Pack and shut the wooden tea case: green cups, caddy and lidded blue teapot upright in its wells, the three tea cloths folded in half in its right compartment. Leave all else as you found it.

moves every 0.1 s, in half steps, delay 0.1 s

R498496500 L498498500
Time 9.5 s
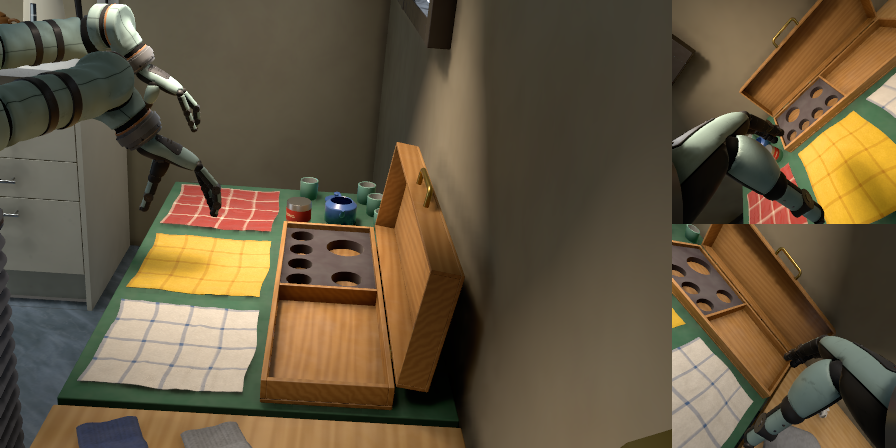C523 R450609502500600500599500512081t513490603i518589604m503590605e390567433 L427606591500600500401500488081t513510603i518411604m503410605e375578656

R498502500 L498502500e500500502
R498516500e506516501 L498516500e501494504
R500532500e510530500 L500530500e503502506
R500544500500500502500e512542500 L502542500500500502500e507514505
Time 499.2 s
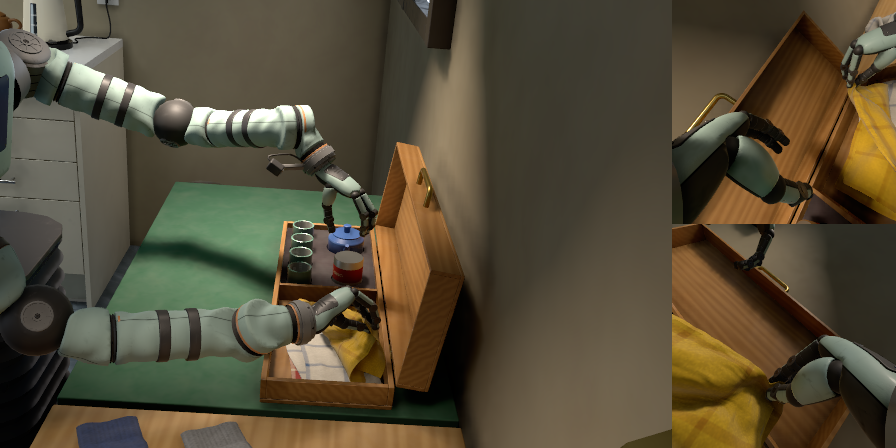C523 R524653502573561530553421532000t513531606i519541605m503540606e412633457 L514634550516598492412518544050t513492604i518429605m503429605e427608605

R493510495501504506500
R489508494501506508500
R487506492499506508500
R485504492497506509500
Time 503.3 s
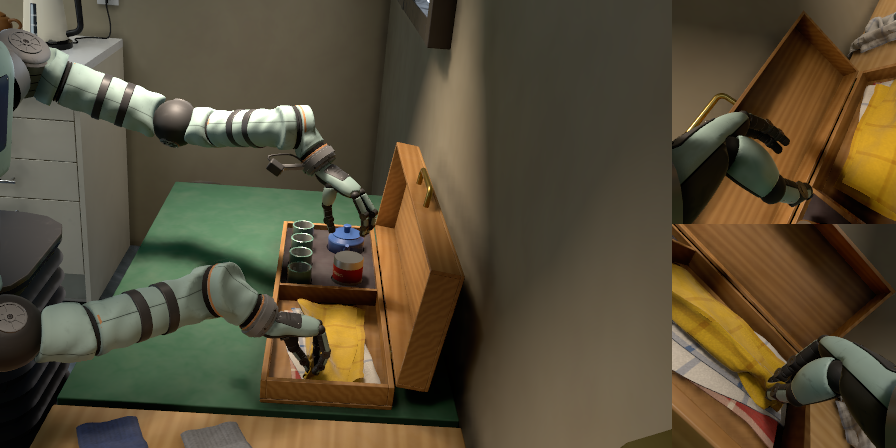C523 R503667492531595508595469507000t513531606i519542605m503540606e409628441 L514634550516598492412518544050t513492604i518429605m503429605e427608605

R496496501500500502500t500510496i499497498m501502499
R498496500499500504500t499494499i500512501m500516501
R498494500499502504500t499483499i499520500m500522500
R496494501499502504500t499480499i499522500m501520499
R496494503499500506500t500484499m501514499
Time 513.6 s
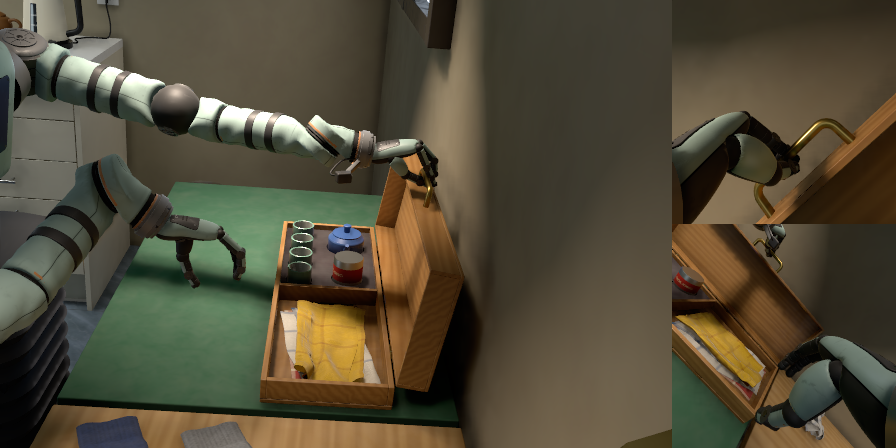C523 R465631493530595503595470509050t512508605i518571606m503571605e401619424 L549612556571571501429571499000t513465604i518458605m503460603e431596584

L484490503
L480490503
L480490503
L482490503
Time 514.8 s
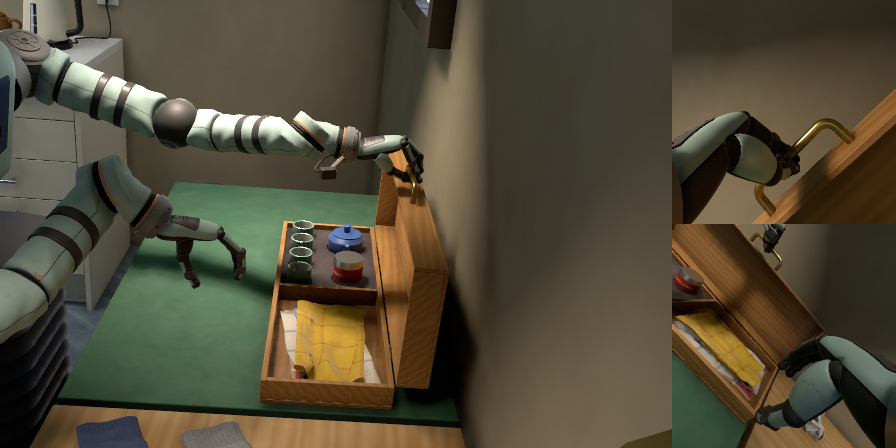C523 R465632493530595503595470509050t512508605i518571606m503571605e401619424 L541610556571571501429571499000t513466604i518458605m503460603e429605594

L482488503
L482488503
L482488503
L486488502
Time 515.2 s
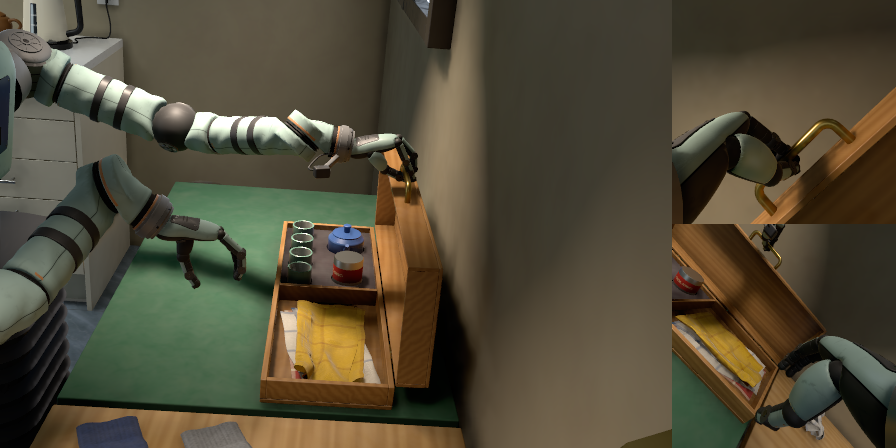C523 R465632493530595503595470509050t512508605i518571606m503571605e401619424 L539610556571570501430571499000t513466604i518459605m503460603e428608596

hold
hold
L486490502
L482490503
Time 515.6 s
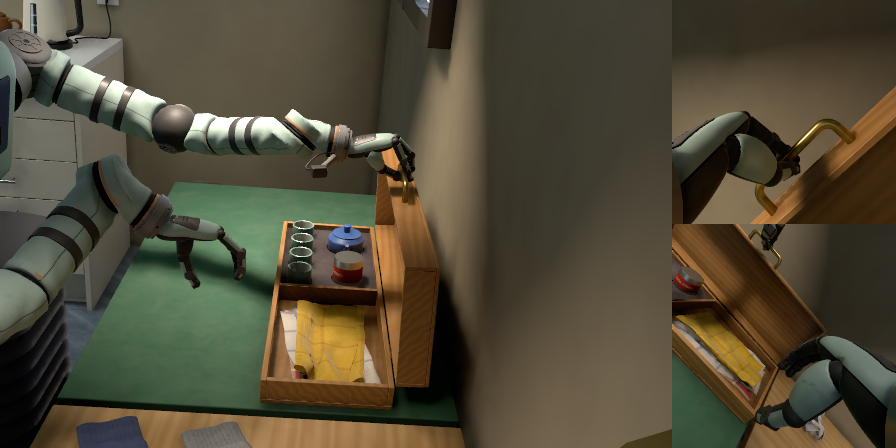C523 R465632493530595503595470509050t512508605i518571606m503571605e401619424 L538610556571570501430571499000t513467604i518459605m503460603e428608596

L474490502498500502500e498504512
L466492503e495510519
L460494502
L456494503
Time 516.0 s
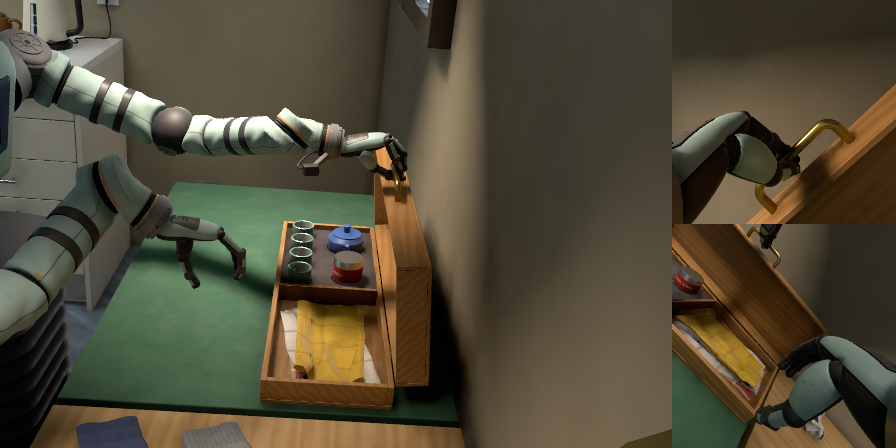C523 R465632493530595503595470509050t512508605i518571606m503571605e401619424 L533610556570571501429570499000t513466604i518459605m503460603e426612600

L454496503
L454498501
L454498501
L454500503
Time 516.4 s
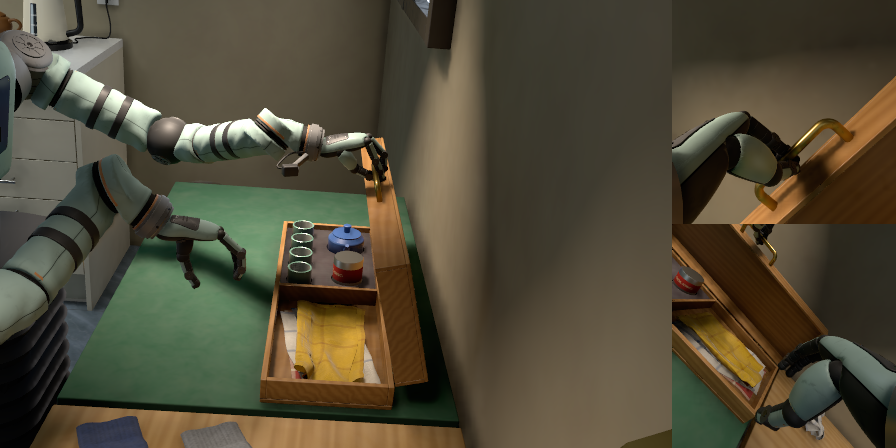C523 R465632493530595503595470509050t512508605i518571606m503571605e401619424 L524611556570571501429570499000t513466604i518459605m503460603e422619604

L456502503
L456502501
L456504501e484518515
L456504501
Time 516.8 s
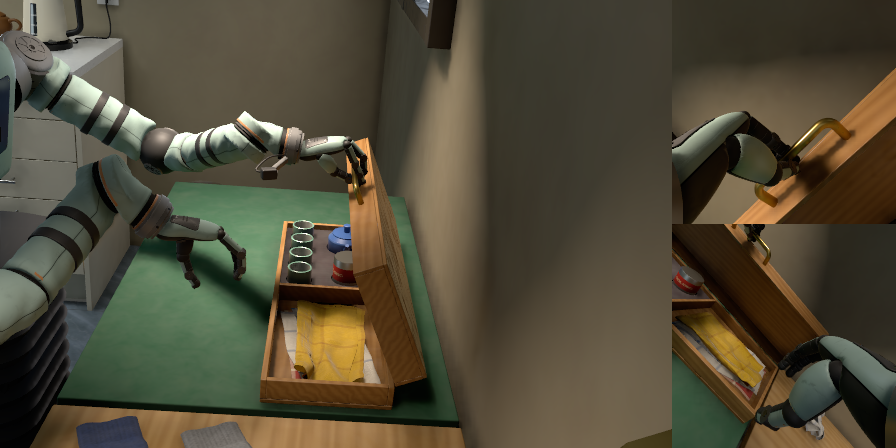C523 R465632493530595503595470509050t512508605i518571606m503571605e401619424 L516613556570571501429570499000t513466604i518459605m503460603e418625607

L456506503
L458508503t502481492
L462508502
L466506501
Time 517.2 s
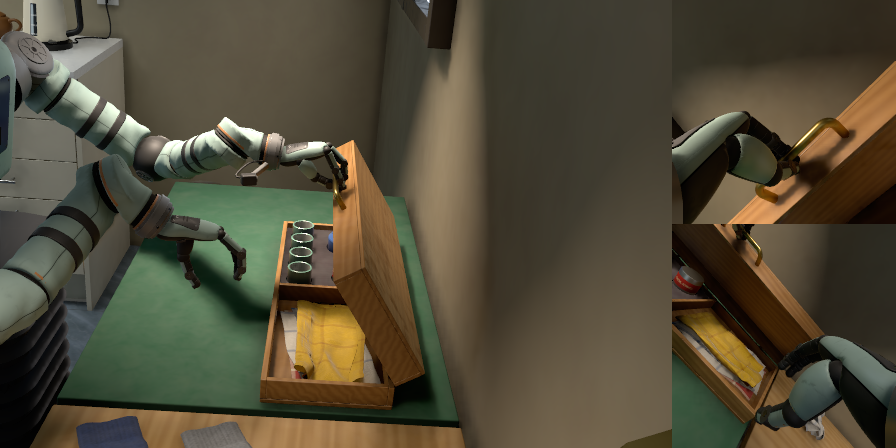C523 R465632493530595503595470509050t512508605i518571606m503571605e401619424 L508617556570571501429570499000t513466604i518459605m503460603e413630609

L474502502
L480498501
hold
hold
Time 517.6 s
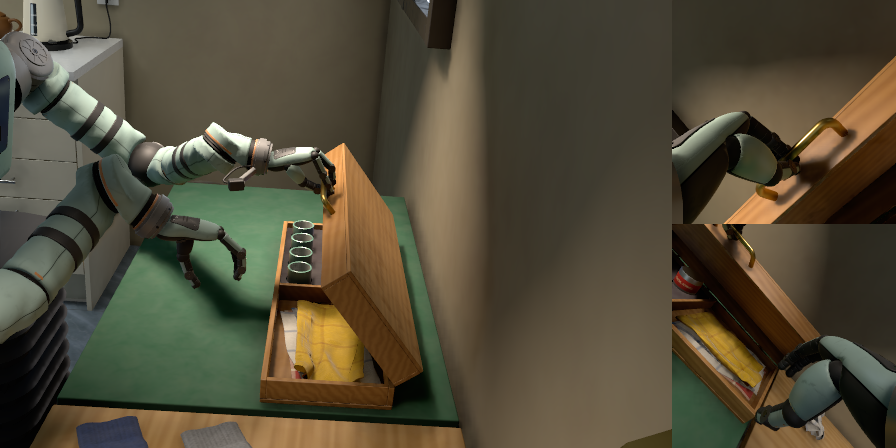C523 R465632493530595503595470509050t512508605i518571606m503571605e401619424 L504619556570571501429570499000t513467604i518459605m503460603e411632609

hold
L490494502
L486498500502502500500
L480504501
L474510502
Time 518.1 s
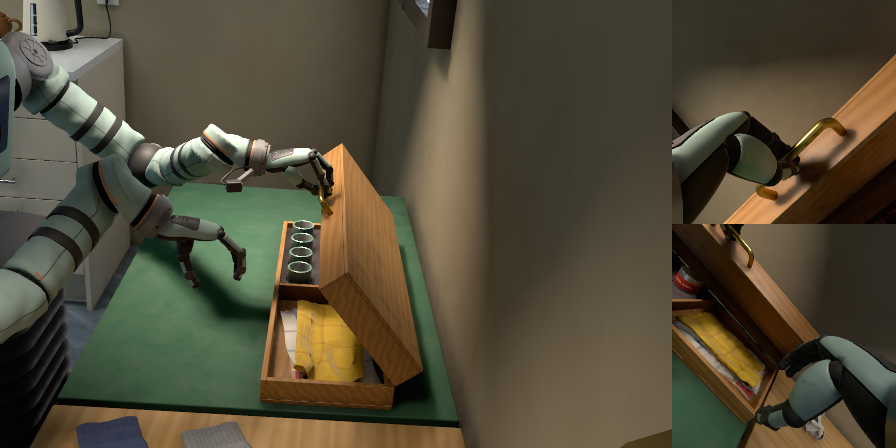C523 R465632493530595503595470509050t512508605i518571606m503571605e401619424 L503620556571571501429571500000t513467604i518459605m503460603e410633610

L468516501
L468520501
R496496503 L468522501
L466522501500500500500e479514509
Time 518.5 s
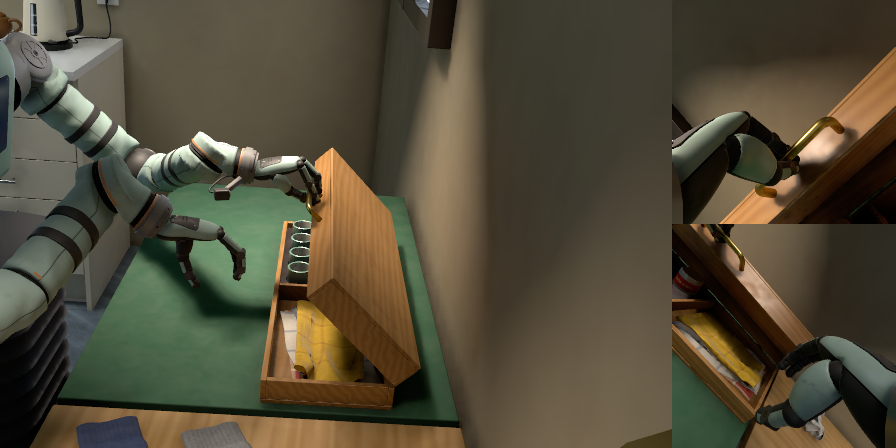C523 R465632493530595503595470509050t512508605i518571606m503571605e401619424 L497625556571571501429571500000t513466604i518459605m503460603e405638611

L468522501e480514511
L468524501e479516507
L468526501
L470524501
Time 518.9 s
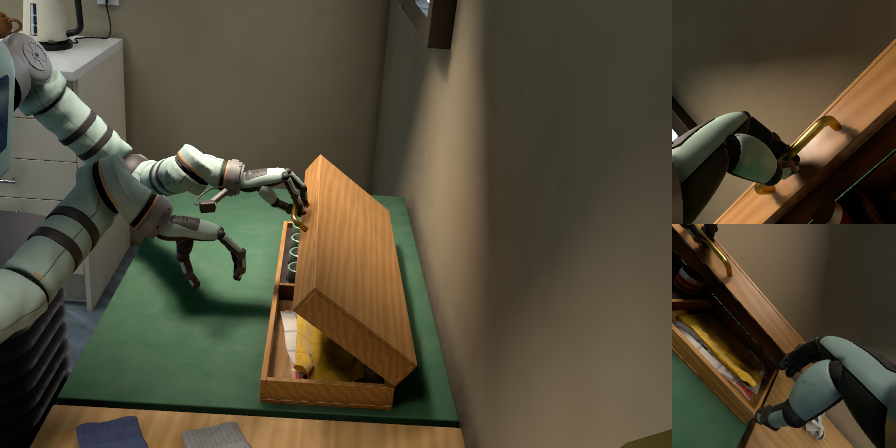C523 R465632493530595503595470509050t512508605i518571606m503571605e401619424 L491631556571571501429571499000t513465604i518459605m503460603e400641612

L472526500
L472528500
L472528500t501482492i498514493m501501499
L474530502
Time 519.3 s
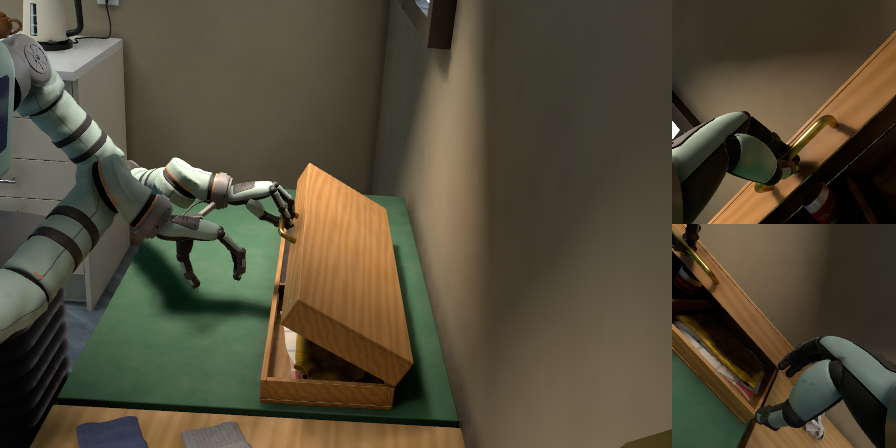C523 R465632493530595503595470509050t512508605i518571606m503571605e401619424 L486638556571571501429571499000t513465604i518458605m503460603e395645613

L476530502e483508509
L478530502e485506508
L480530501
L482524501
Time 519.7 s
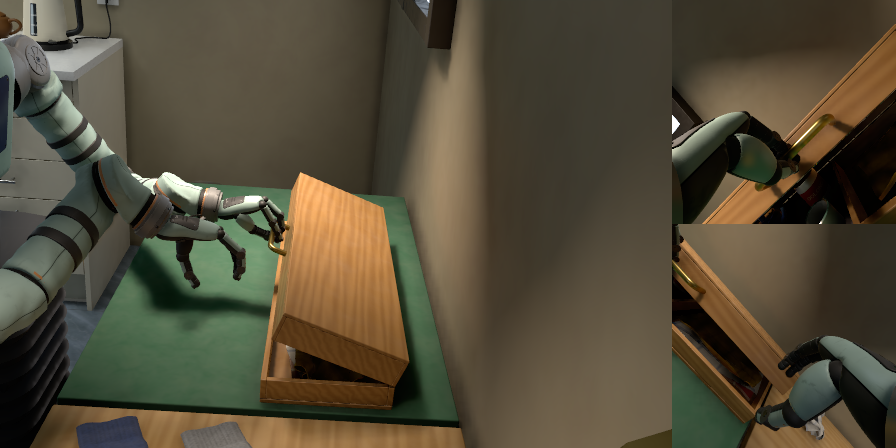C523 R465632493530595503595470509050t512508605i518571606m503571605e401619424 L482645556571571501429571499000t513465604i519459605m504460603e390647615

L486516500
L490510500
hold
hold
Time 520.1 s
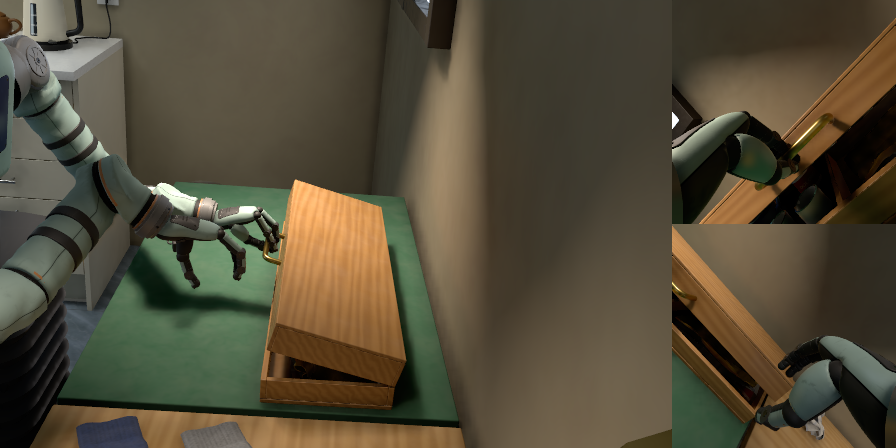C523 R465632493530595503595470509050t512508605i518571606m503571605e401619424 L481649556571571501429571499000t513465604i519459605m504460603e389648615

L494498501
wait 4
L494498501
L494502501
L494504501
L494506499t502483492i497514493
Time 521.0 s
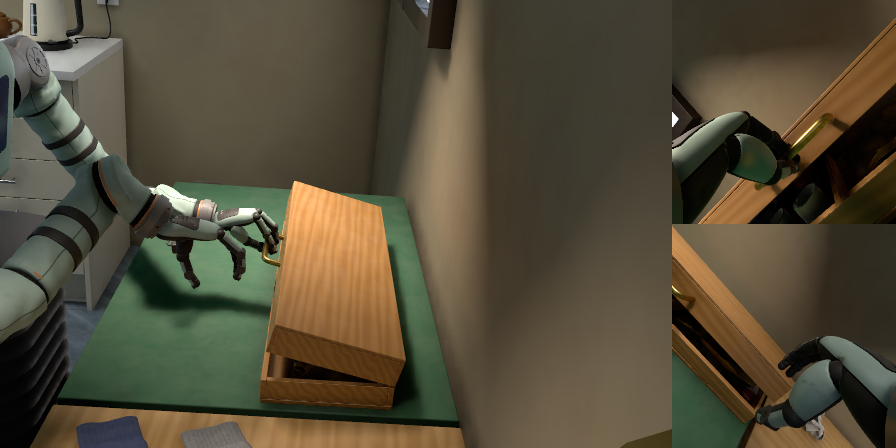C523 R465632493530595503595470509050t512508605i518571606m503571605e401619424 L481649556571571501429571499000t513464604i519459605m504460603e388648615

L494508499
L494508501
L494508501
L494508499
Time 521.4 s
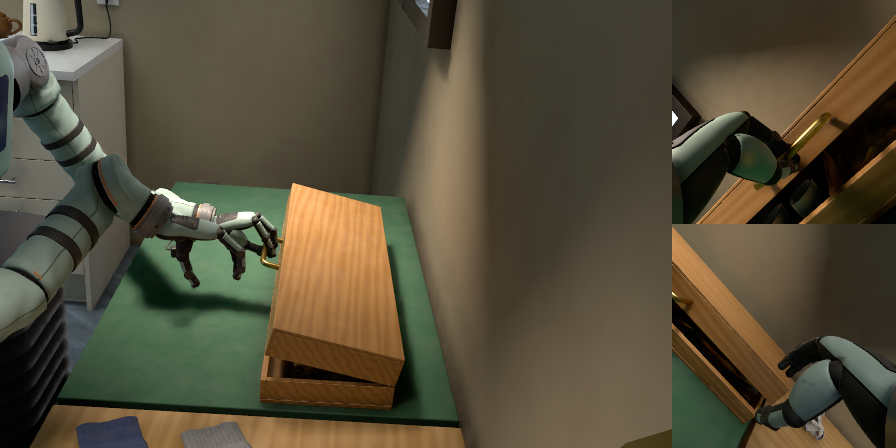C523 R465632493530595503595470509050t512508605i518571606m503571605e401619424 L480651556571571501429571499000t513464603i519459605m504460603e387649615

L494508499
L494508501
L494508501t503484493
L494510501i497515493
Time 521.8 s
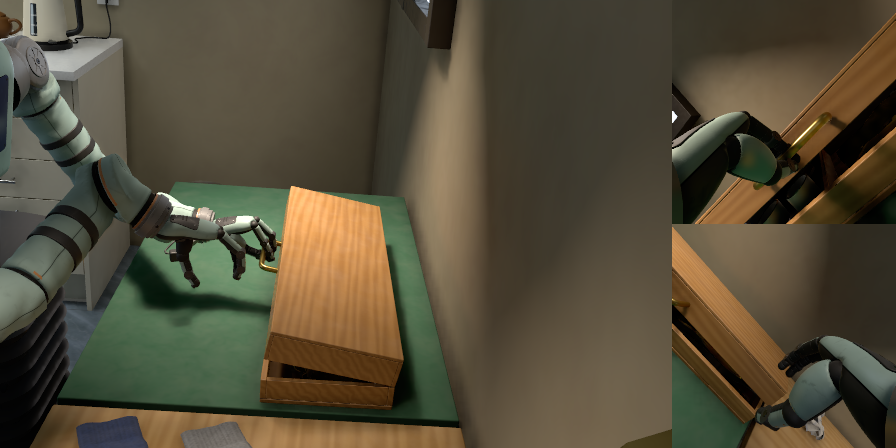C523 R465632493530595503595470509050t512508605i518571606m503571605e401619424 L480653556571571501429571499000t512464603i519459605m504460603e387649615

L494510501
L494508501
L494508501
L494508501e503498504
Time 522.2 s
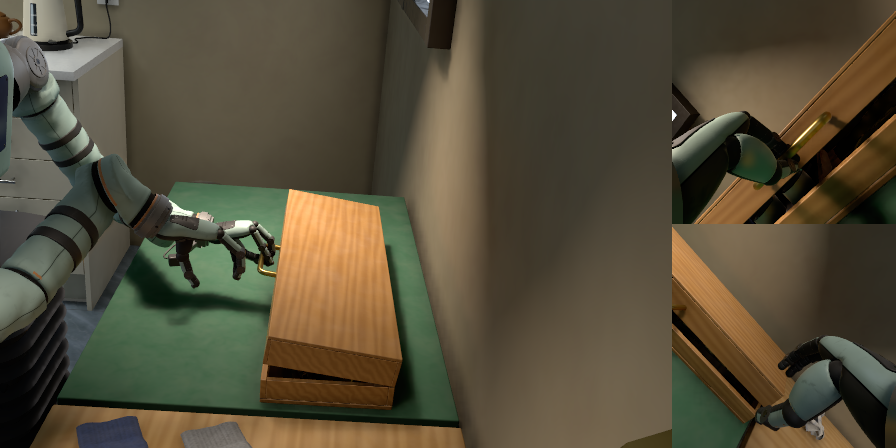C523 R465632493530595503595470509050t512508605i518571606m503571605e401619424 L479656556571571501429571499000t513464603i518458605m504460603e386650615

L494508501e503498504
L494508501
L494508501
L494510501
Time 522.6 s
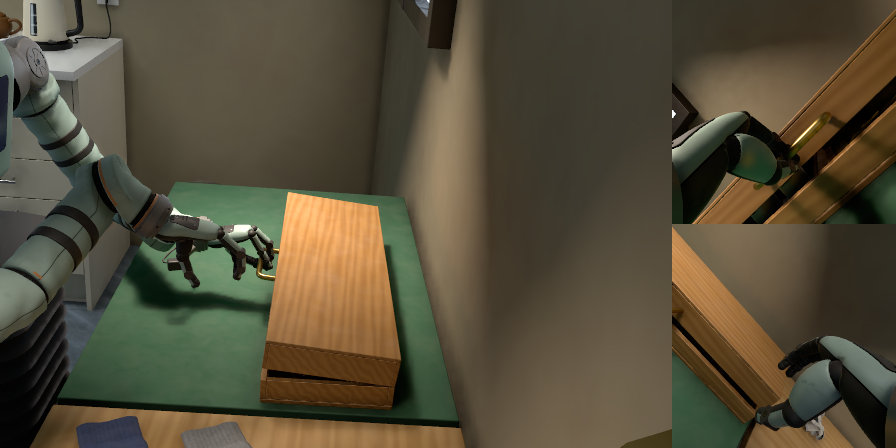C523 R465632493530595503595470509050t512508605i518571606m503571605e401619424 L479658556571571501429571499000t513464603i518458605m504460603e385650615

L494510501
L494508501
L494508501
L494508501
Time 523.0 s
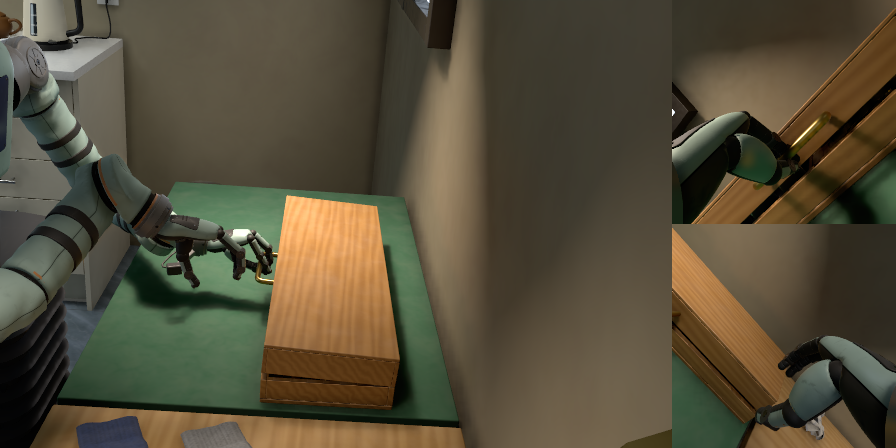C523 R465632493530595503595470509050t512508605i518571606m503571605e401619424 L478660556571571501429571499000t513464603i518458605m504460603e385650615

L496508501
L496508501
L494506501
L496504501
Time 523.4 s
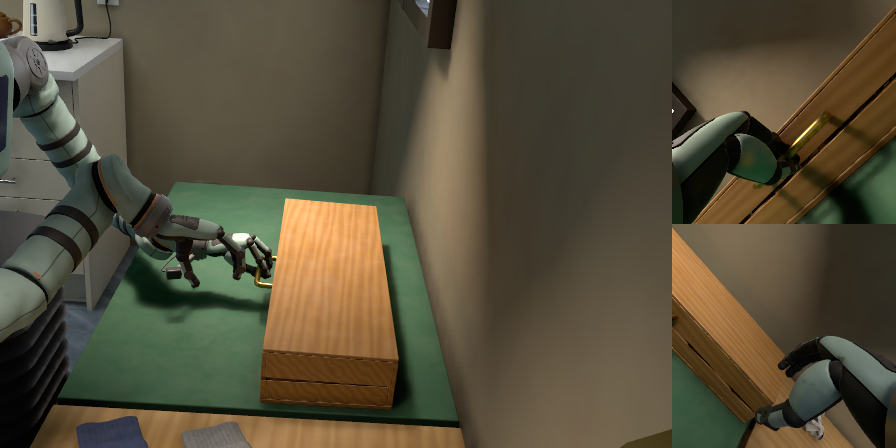C523 R465631493530595503595470509050t512508605i518571606m503571605e401619424 L478662556571571501429571499000t513464603i518458605m504460603e384650615

L496502501
hold
hold
Li498516492
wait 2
L496502501t502492497i499508497m500501500
L496500501t501500500i501500500m500501500
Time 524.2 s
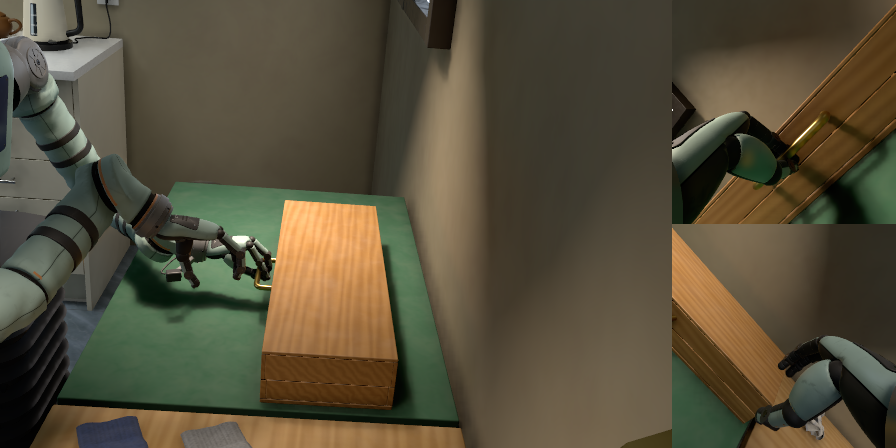C523 R465632493530595503595470509050t512508605i518571606m503571605e401619424 L478663556571571501429571499000t512464603i517459605m504460603e384650614

L494498501t500501500i501499500m500499500
Lt500502500i500500499m500498500
L494498501t500502500i499500499m500497500
Lt500503500i500497500m500496500
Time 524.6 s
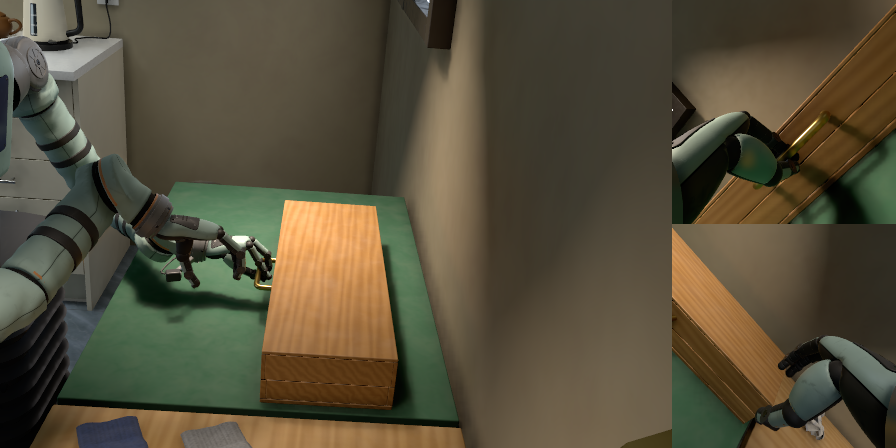C523 R465632493530595503595470509050t512508605i518571606m503571605e401619424 L478663556571571501429571499000t513466604i518455606m504458603e384651614

L494496501t500510500i500493497m500490501
L492496501t500511501i500488497m500488502
L494496501t500509501i500486497m499490502
L496496501i500491500m499494501
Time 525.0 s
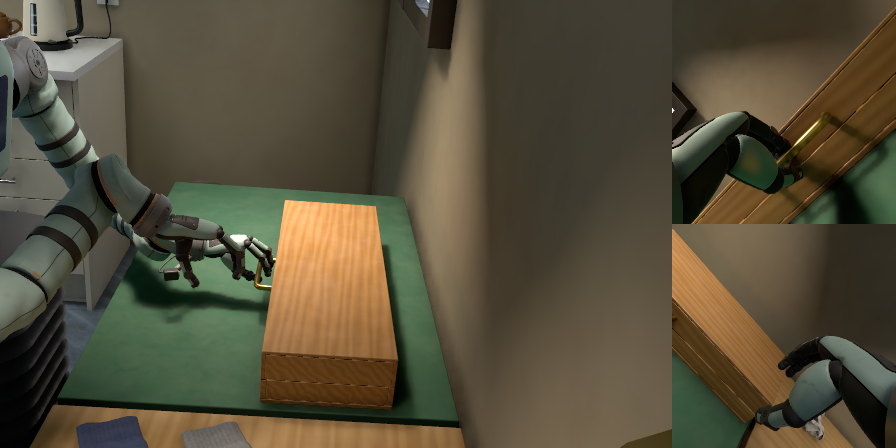C523 R465631493530595503595470509050t512508605i518571606m503571605e401619424 L477662556571571501429571500017t513476604i518446604m504447605e383651615

L494494501i500497501
L492492501i500501501m500498500
L486486500
L482480501e497498507
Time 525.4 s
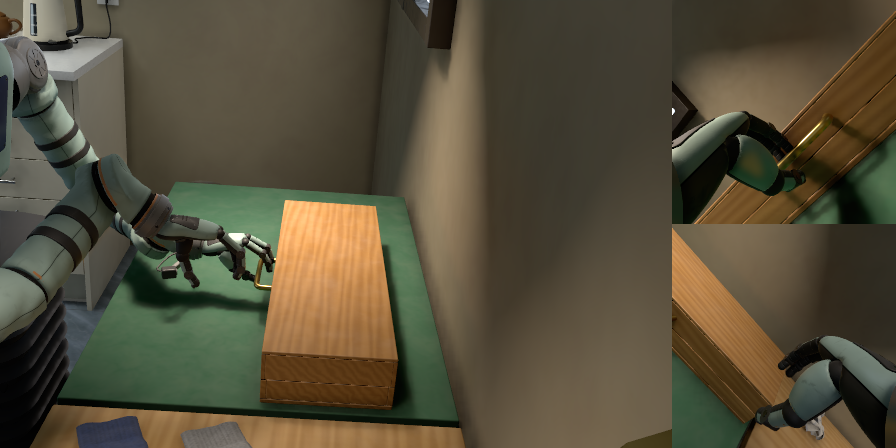C523 R465631493530595503595470509050t512508605i518571606m503571605e401619424 L475661556570571501429570500022t513478605i518443605m503444605e382651615

L480478501
L480478499
L486484500
hold
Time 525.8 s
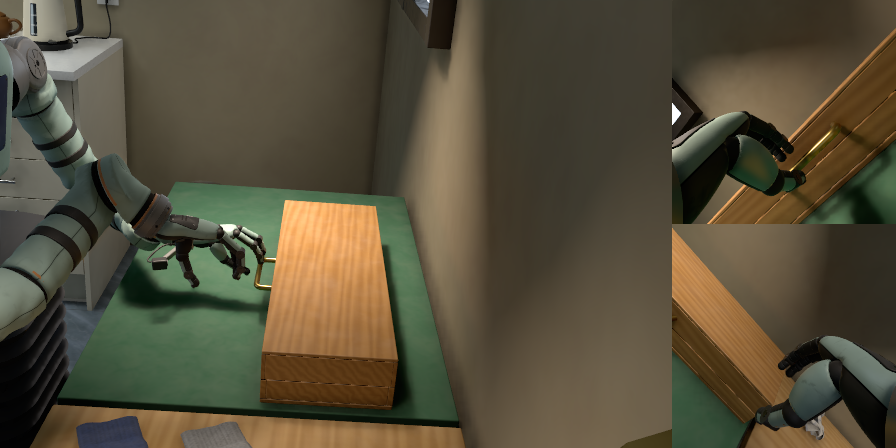C523 R465631493530595503595470509050t512508605i518571606m503571605e401619424 L472657556571571501429571500022t513478605i518443605m504443605e381651616

hold
hold
L494492501t500506500i500495501m500494501
L490486502500500502500t500512500i500489501m500488501
L484476503501500506500t500517500i500484500m500484500
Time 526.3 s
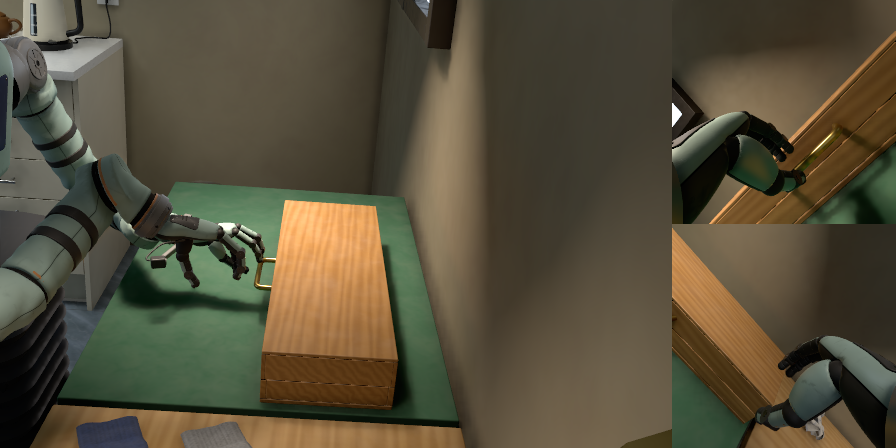C523 R465631493530595503595470509050t512508605i518571606m503571605e401619424 L471656556570571501429570500027t513480605i518441605m504441605e380651616

L478466503501500508500t500515500i500486500m500486500
L474458504500500510500
L472452502500500510500e501502494
L470450503500498510500e503502491
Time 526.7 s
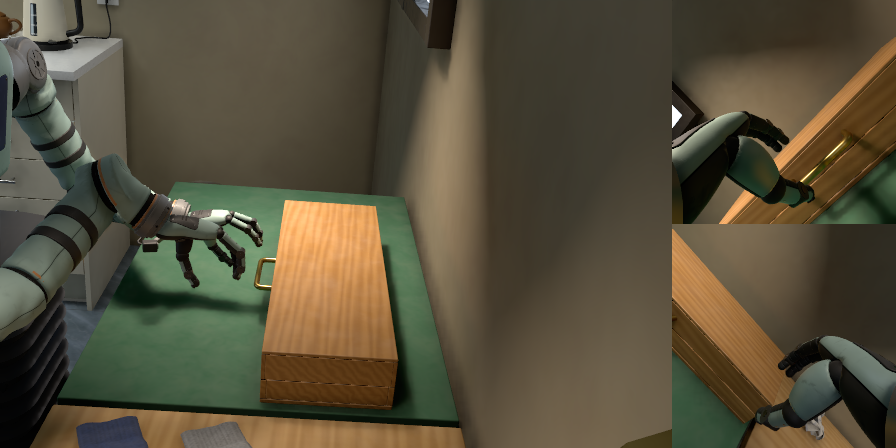C523 R465631493530595503595470509050t512508605i518571606m503571605e401619424 L466649556565576501424565500058t513496605i518425606m504425606e379652616

L470450505500498512500
L470450505500500512500
L470452505500500510500
L472456504499498508500
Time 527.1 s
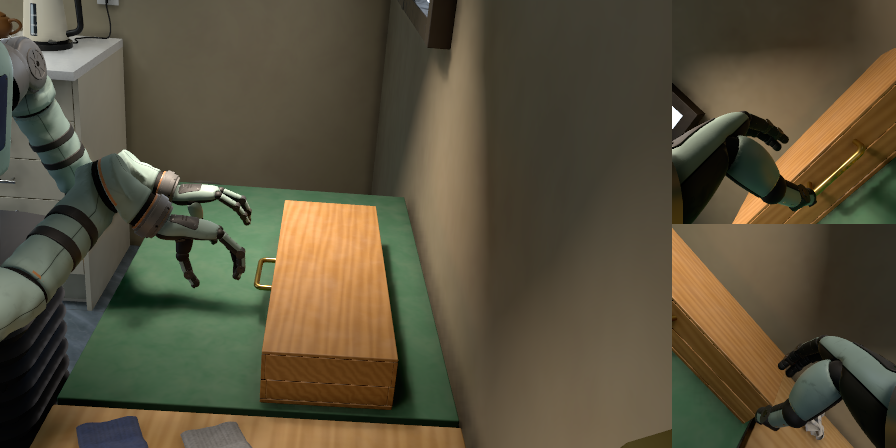C523 R465631493530595503595470509050t512508605i518571606m503571605e401619424 L460639557558581501419558499060t513497605i518425606m504425606e379653611

L476462502501498508500
L484474501501500506500
L490482502501500504500
hold
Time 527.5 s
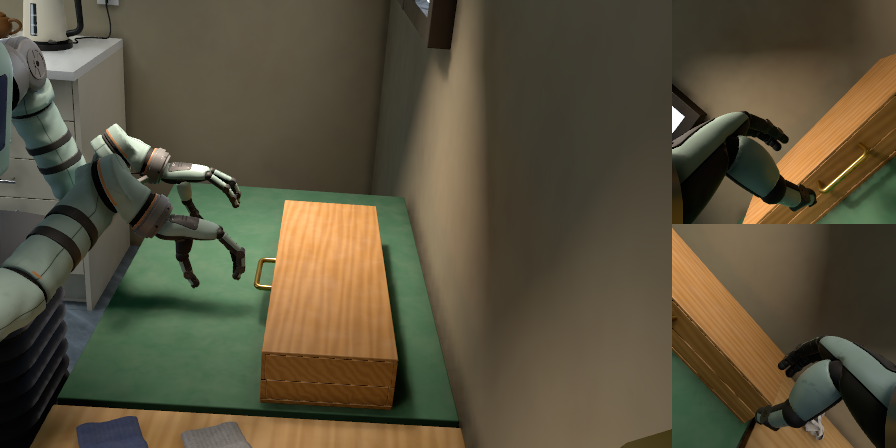C523 R465631493530595503595470509050t512508605i518571606m503571605e401619424 L455632557553584501416553499060t513497605i518425606m504425606e379654604

hold
hold
hold
hold
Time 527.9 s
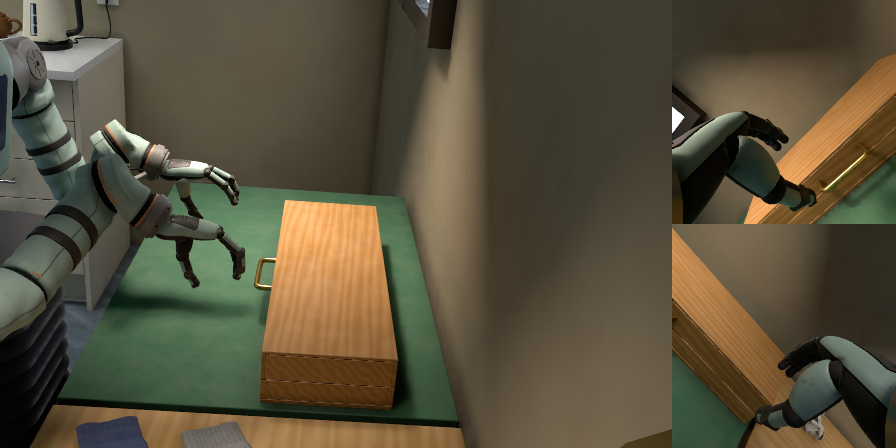C523 R465631493530595503595470509050t512508605i518571606m503571605e401619424 L455632557553585501415553499060t513497605i518425606m504425606e380654604

hold
hold
hold
hold
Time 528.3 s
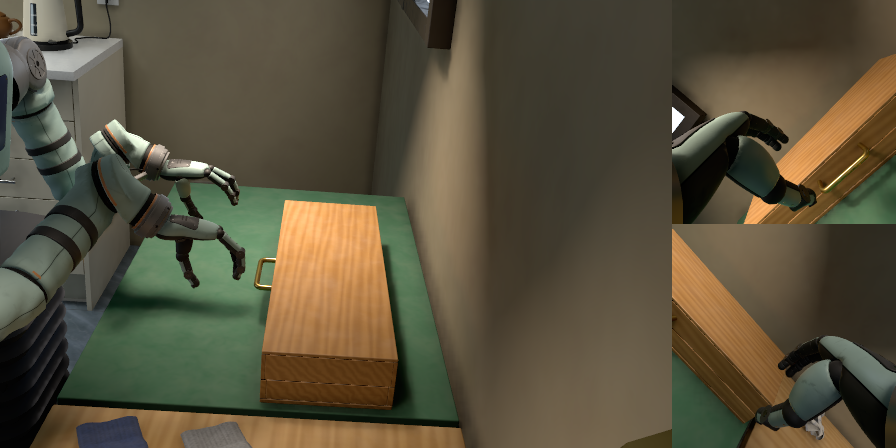C523 R465631493530595503595470509050t512508605i518571606m503571605e401619424 L455632557553585501415553499060t513497605i518425606m504425606e380654604

hold
hold
hold
hold
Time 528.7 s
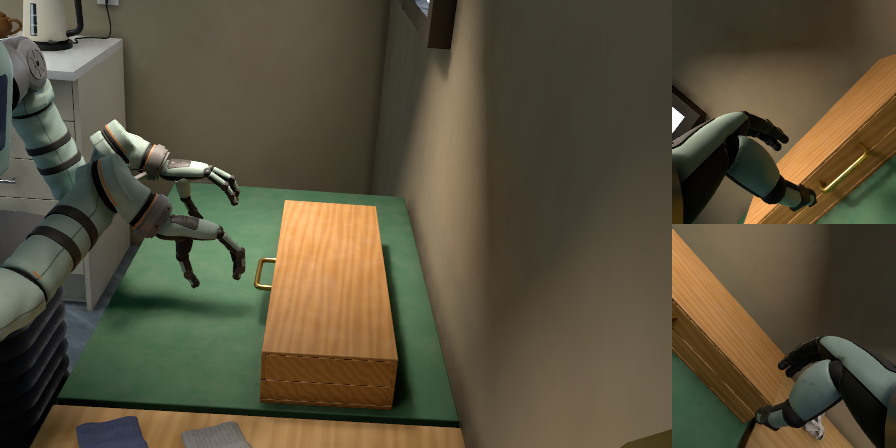C523 R465631493530595503595470509050t512508605i518571606m503571605e401619424 L455632557553585501415553499060t513497605i518425606m504425606e380654604

done
